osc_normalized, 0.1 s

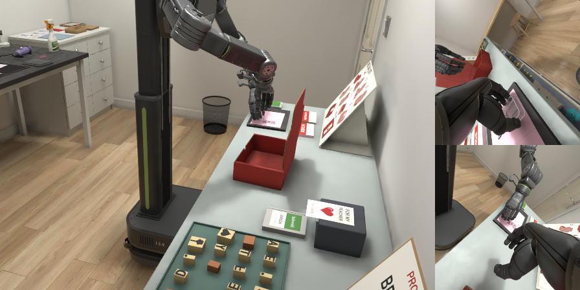R 401 -217 937, 0 -14 -99, 0 99 -14, 40, tips 13 13 104, 18 65 105, 3 66 105, -11 66 102, -23 68 91. L 366 -14 830, 28 1 -96, -1 100 0, 36, tips 13 -14 104, 18 -62 105, 3 -62 105, -10 -59 102, -23 -58 92. Base. Camera 582 -1545 1430, -22 87 -44, 96 26 5

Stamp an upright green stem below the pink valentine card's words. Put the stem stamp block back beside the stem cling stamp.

[0.000, 0.000, 0.000, 0.000, 0.000, 0.000, -0.01, 0.000, 0.000, 0.000, 0.000, 0.000, 0.000, 0.000, 0.000, 0.000, 0.000, 0.000, 0.000, 0.000, 0.000, 0.000, 0.068, 0.113, 0.128, 0.006, 0.015, 0.023, 0.48, 0.000, 0.000, 0.000, 0.000, 0.000, 0.000, 0.000, 0.000, 0.000, 0.000, 0.000, 0.000, 0.000, 0.000, 0.000, 0.000, 0.000, 0.000]
